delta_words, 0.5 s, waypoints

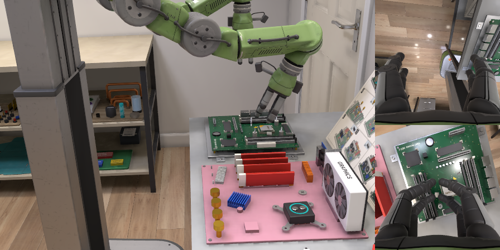R 202 509 1195, -41 91 11, 26 0 97, 4, tips 18 -10 146, 18 10 146, -18 8 145, -18 -12 146. L 173 420 1534, 0 100 0, 6 0 -100, 126, tips 18 74 147, 18 -74 147, -18 -74 147, -18 74 147. Base. Camera 588, -2 41 91, 100 4 0

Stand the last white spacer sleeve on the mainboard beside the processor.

R left 1 up 4 near 8 tipnear 1 ccw 32 tipright 8 open 13t500493500i500506501m500509501r500495501 L right 0 B500500500
